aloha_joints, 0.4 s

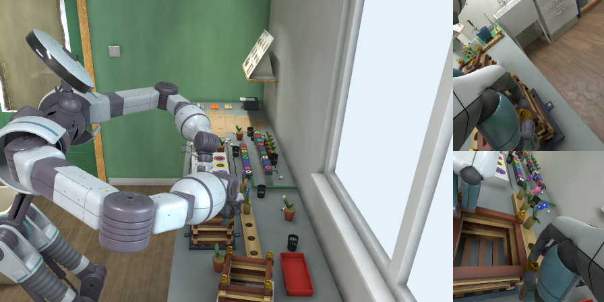R joints 120 47 -107 108 86 -39 3, 698 -70 118, -1 0 -100, 51 86 -1, 8, tips 24 38 133, 26 77 135, 9 56 79. L joints 113 51 -99 117 105 -50 -40, 570 62 117, 0 0 -100, 11 99 0, 8, tips 25 -38 133, 27 -77 135, 9 -56 79. Torso joints 442. Base. Camera 602 -1278 976, 5 91 -42, 100 -4 3
[1.972, 0.886, -1.726, 2.037, 1.839, -0.868, -0.691, 0.06, 0.025, -0.038, 0.133, 0.027, -0.077, 0.135, 0.009, -0.056, 0.079, 2.088, 0.819, -1.859, 1.888, 1.496, -0.682, 0.055, 0.06, 0.024, 0.038, 0.133, 0.026, 0.077, 0.135, 0.009, 0.056, 0.079, 0.442, 0.000, 0.000, 0.000]

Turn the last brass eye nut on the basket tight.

[1.913, 0.725, -1.631, 1.843, 2.081, -1.312, -1.412, 0.00, 0.025, -0.049, 0.128, 0.029, -0.066, 0.130, 0.009, -0.056, 0.079, 1.882, 0.825, -1.613, 2.027, 0.913, -1.033, 0.896, 0.00, 0.026, 0.050, 0.128, 0.028, 0.067, 0.131, 0.009, 0.056, 0.079, 0.442, 0.000, 0.000, 0.000]
